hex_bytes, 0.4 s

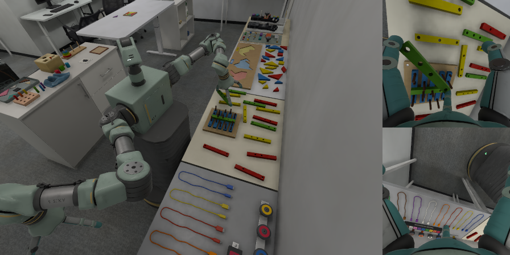R -445 641 141, 0 100 0, 49 0 87, 142, tips 0 -108 127, 96 55 129, -96 55 129. L 202 714 892, 32 94 14, 86 -35 37, 142, tips 0 80 146, 81 -41 141, -80 -40 142. Base. Camera 838, -4 75 66, 100 5 0

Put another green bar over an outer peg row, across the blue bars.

8008008008008008000008008008008008008008008008007117ED7F68026A1B5D000800800800800800800800800800800800800
